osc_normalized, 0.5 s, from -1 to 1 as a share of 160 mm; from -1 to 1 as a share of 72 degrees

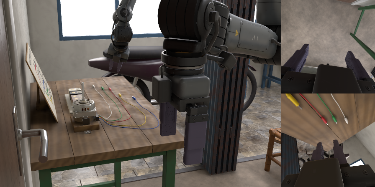R 175 -588 118, 6 -54 -84, 90 -33 28, 27. L 285 419 240, 0 0 -100, 0 -100 0, 94. Base. Camera 491 868 489, -28 -91 -32, -96 29 1

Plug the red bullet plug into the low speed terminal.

[0.122, -0.078, -0.291, -0.272, 0.242, 0.188, 0.43, 0.000, 0.000, 0.000, 0.000, 0.000, 0.000, -1.00, 0.000, 0.000, 0.000]
